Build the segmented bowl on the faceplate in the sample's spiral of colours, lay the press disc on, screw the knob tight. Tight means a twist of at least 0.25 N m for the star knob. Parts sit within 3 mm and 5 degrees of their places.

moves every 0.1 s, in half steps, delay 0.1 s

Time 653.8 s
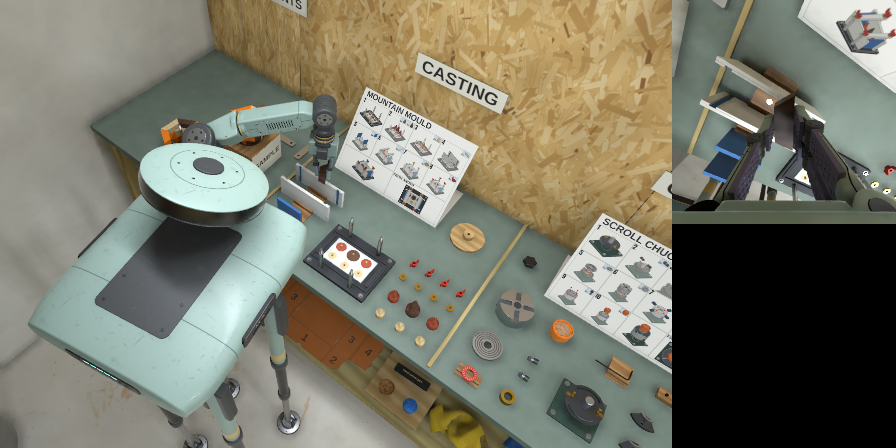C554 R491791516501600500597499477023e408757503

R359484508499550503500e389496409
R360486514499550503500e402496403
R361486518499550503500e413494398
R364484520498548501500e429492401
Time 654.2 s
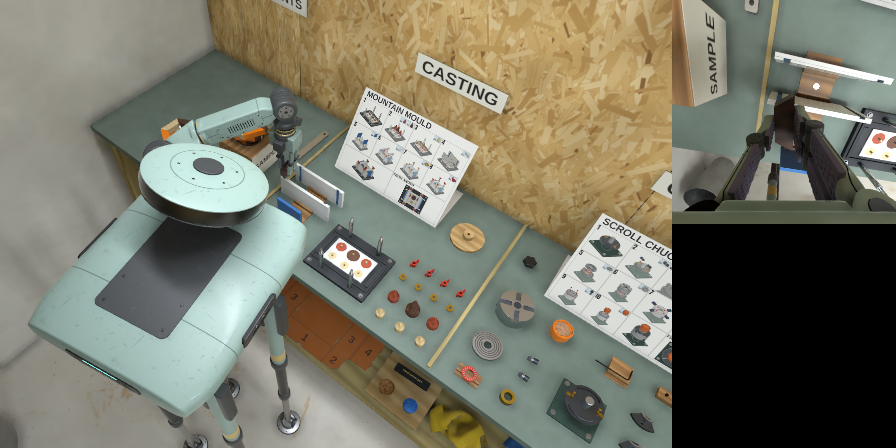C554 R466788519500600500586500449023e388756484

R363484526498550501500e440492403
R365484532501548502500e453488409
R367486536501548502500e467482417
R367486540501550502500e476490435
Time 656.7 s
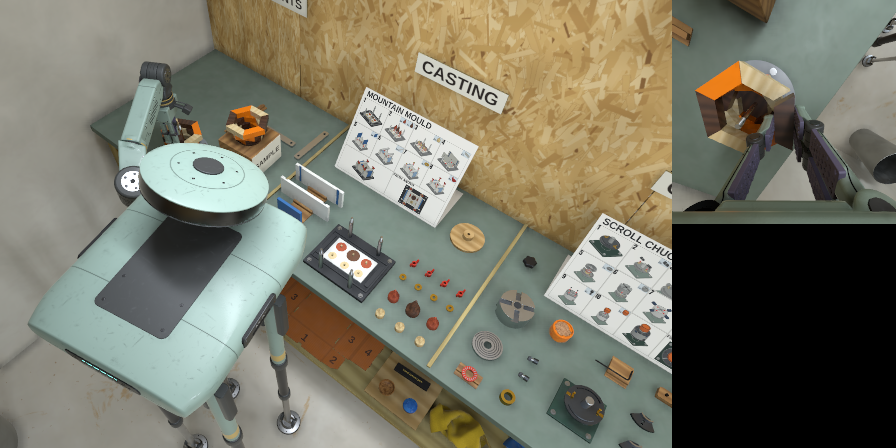C554 R376798553500600500486500401023e375762466

R500526504
R500520504
R501518502
R501516502
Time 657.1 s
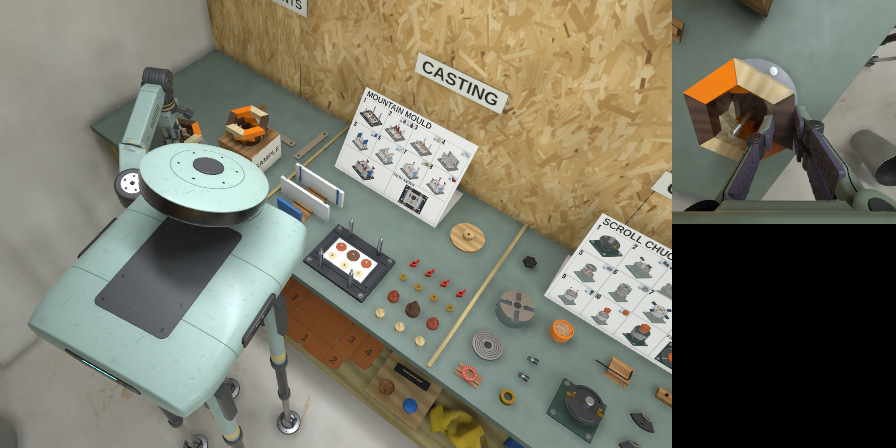C554 R376803554500600500486500401023e374764466

R500514500
hold
hold
hold
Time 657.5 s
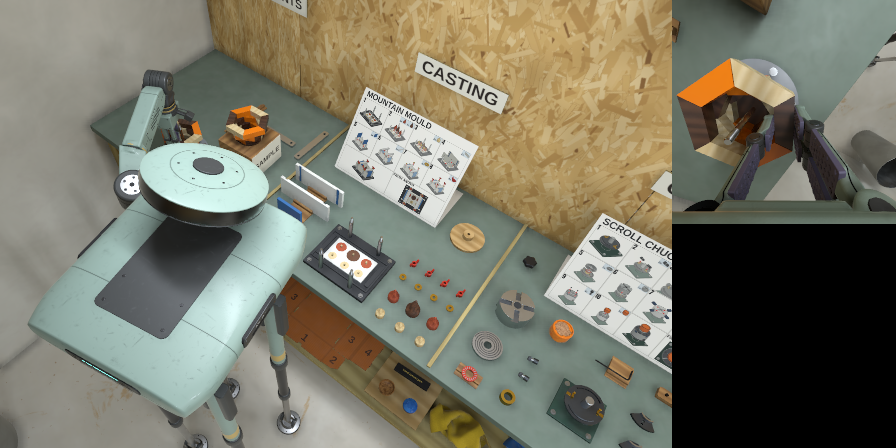C554 R377804554500600500486500401023e374765466

R500502500500500500510
R500502500500500500508
hold
hold
R500492500
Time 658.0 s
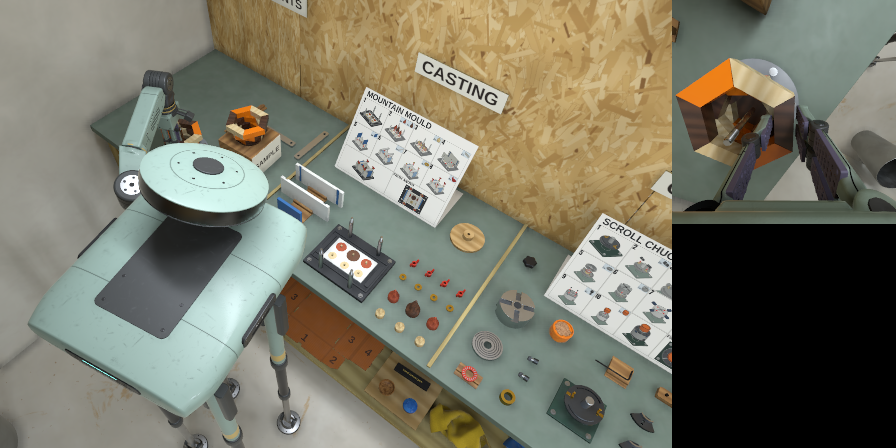C554 R376804554500600500486500401031e374765466

R500474500
R500448500
R500424500
R516414495500500500521
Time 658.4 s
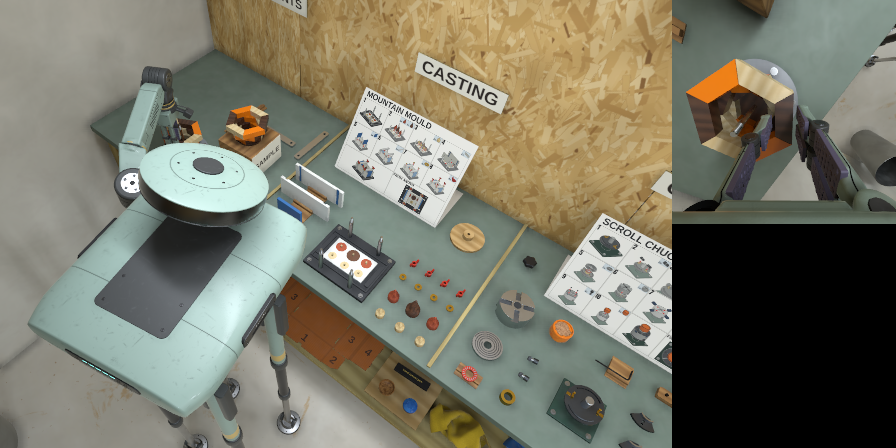C554 R376797554500600500486500401031e376761467

R544416487
R576426479
R601444470
R617462465e506482494
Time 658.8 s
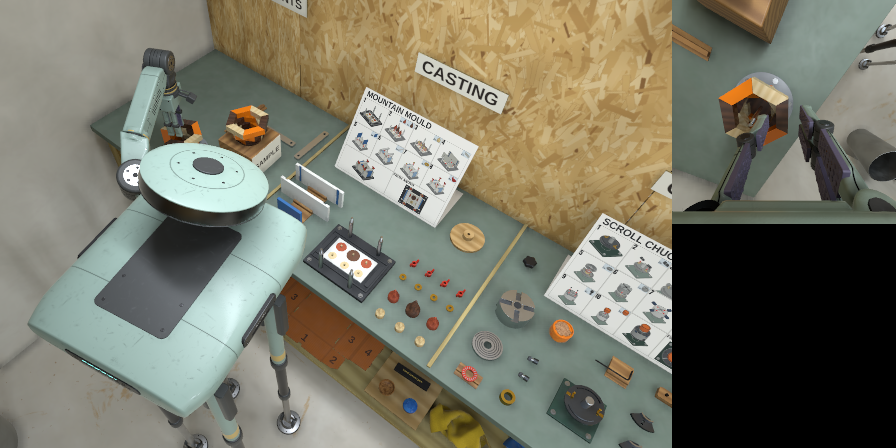C554 R387781551500600501486501401047e379752466

R628474460e505488497
R629484462e506498510
R631488461e511496517
R631494461499498498500e512502528
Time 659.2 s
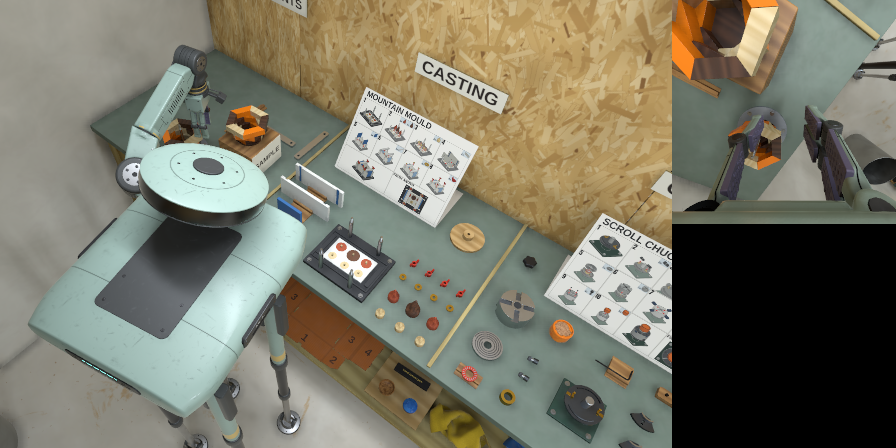C554 R413776543499600501486501401052e380751467

R633496460e518498533
R631500461e523502545
R634502462e530500552
R634504462e538494554
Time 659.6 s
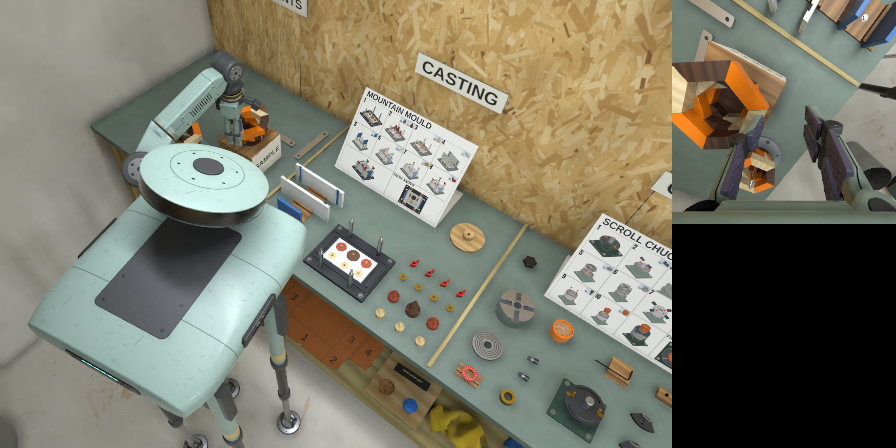C554 R440775535499600501487501401052e385750475

R631504464499498498500e544492555
R636504461e553488559
R631506461e560480555
R633508460e567470548
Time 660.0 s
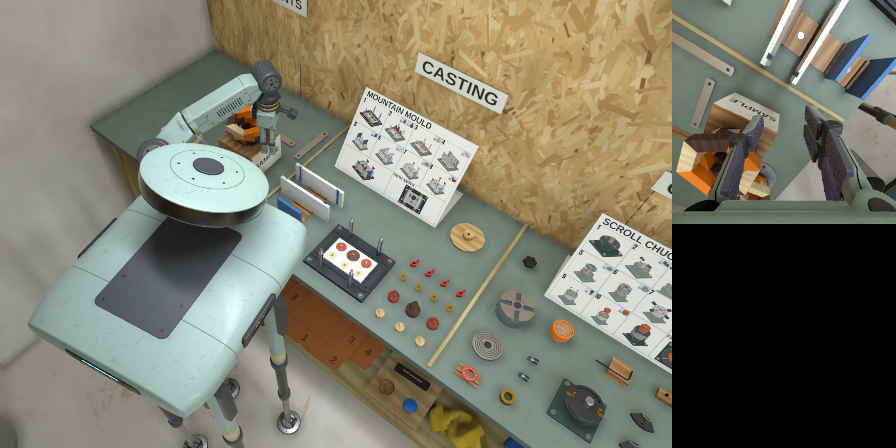C554 R470776526499600501488501401052e396747487

R634508462
R632506463e585490561
R634506462499498498500e594496564
R632508463e603504563
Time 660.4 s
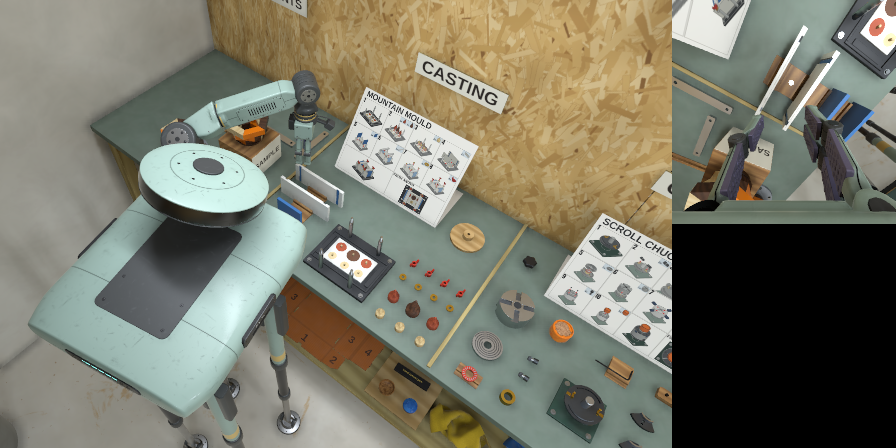C554 R494777519499600500488500401052e414743498

R631508461e609502555
R631508461501500497500e616514555
R634508462e624514545
R632510463e624506529
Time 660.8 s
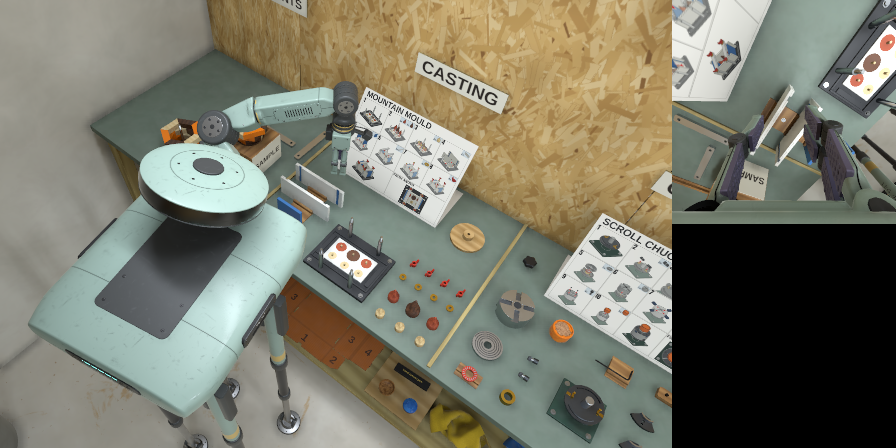C554 R520778511499600500489500401052e438744509

R634512462
R631510464501498497500e627508508
R632512463e631522503
R632516463e634522492
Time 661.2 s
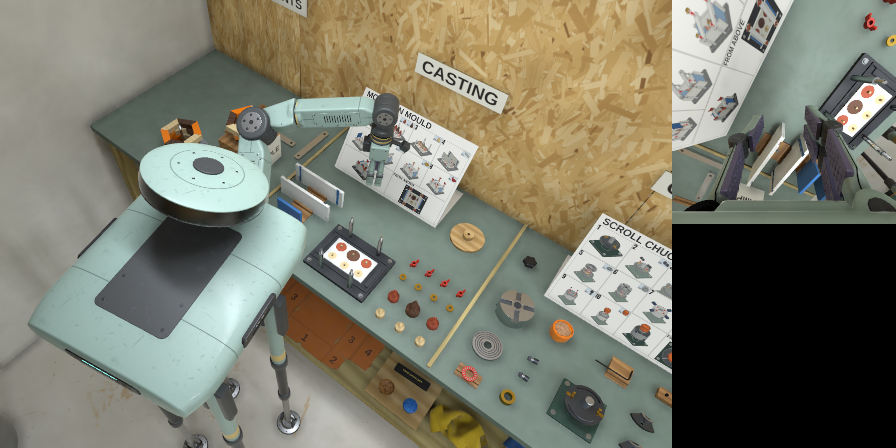C554 R547780503499600500490500401052e464745511

R632518463
R631518464
R629520465501498497500
R629524465
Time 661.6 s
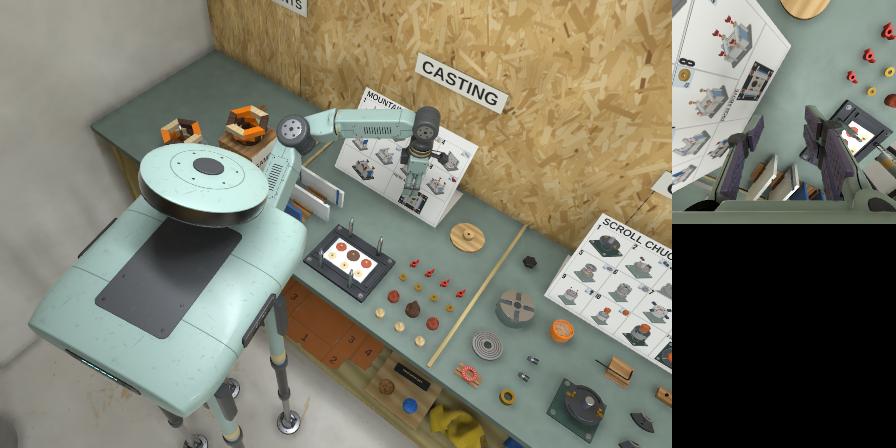C554 R577784494499600500491500400052e491748504

R631528464
R629532465
R629540465
R617552468502498499500
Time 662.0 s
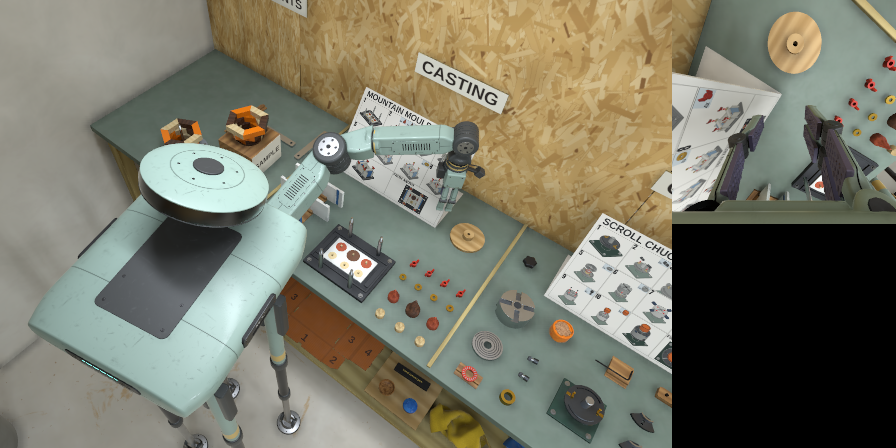C554 R604791486499600499491499400052e517754487

R596564476
R568570484
R536568494
R514562503
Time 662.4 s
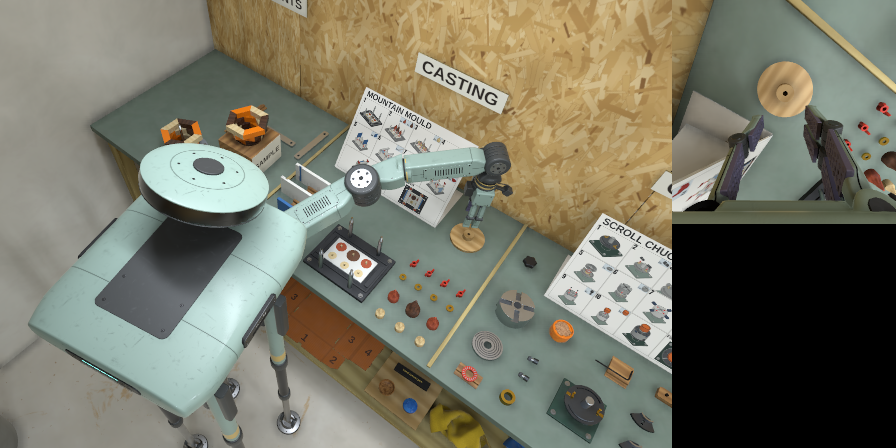C554 R618802482499600499492499400052e531762473

R501552506
R500540504
R501528502
R500518500
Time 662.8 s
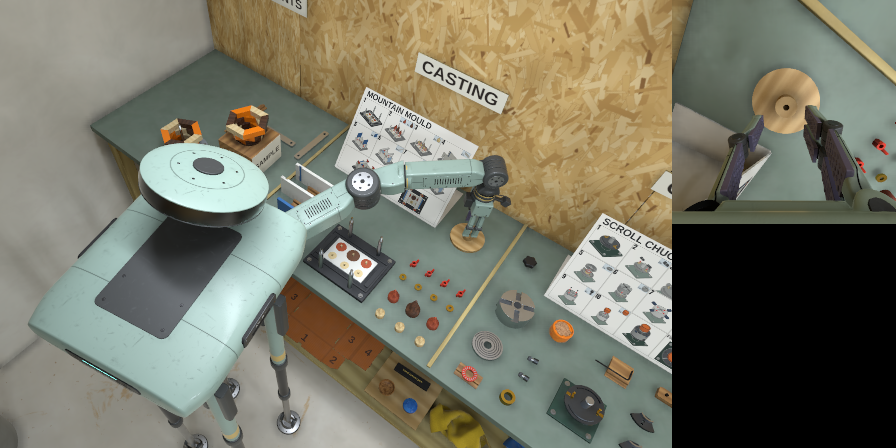C554 R618812482500600500492500400052e530766477

R498510501
hold
hold
hold
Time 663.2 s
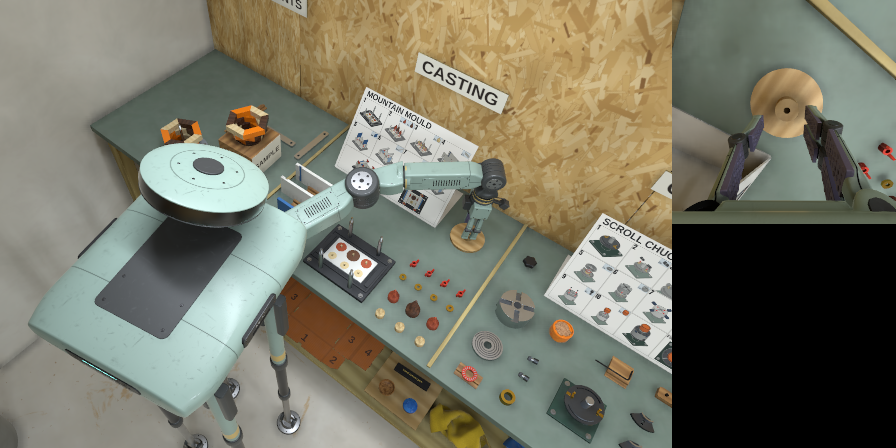C554 R618814482500600500492500400052e529767478

R505508497
R511518495
R511530495
R508532497500500500492
R503526498
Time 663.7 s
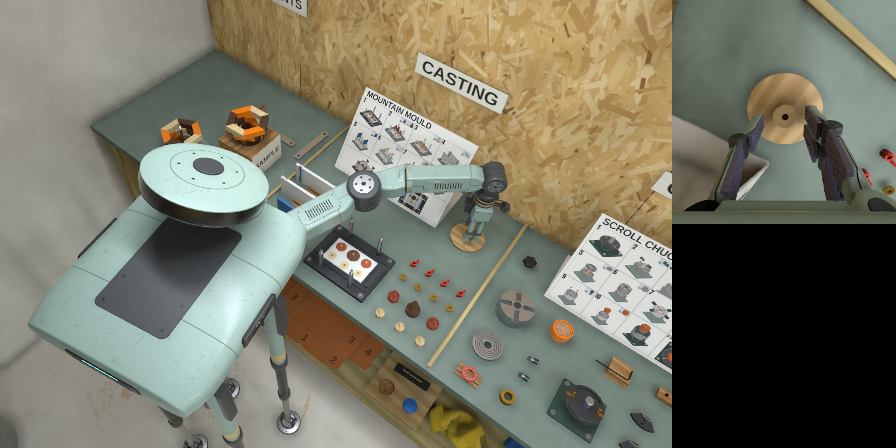C554 R620818482500600500492500400052e531769476

R502518499
R500508500
hold
hold
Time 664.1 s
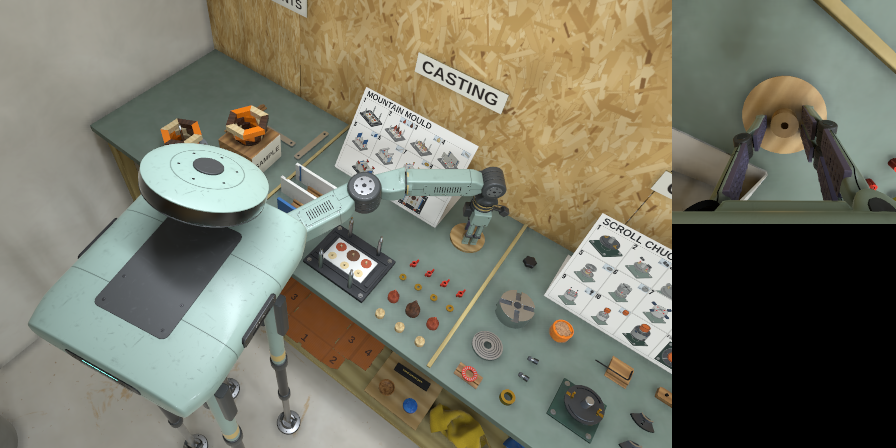C554 R620821481500600500492500400044e531770477

R500500500500500500478
hold
hold
hold
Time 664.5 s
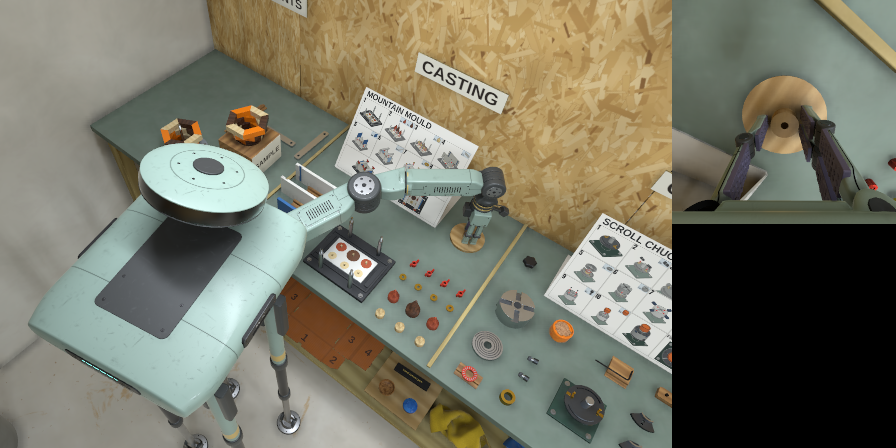C554 R620821481500600500492500400034e531770477

hold
hold
hold
hold
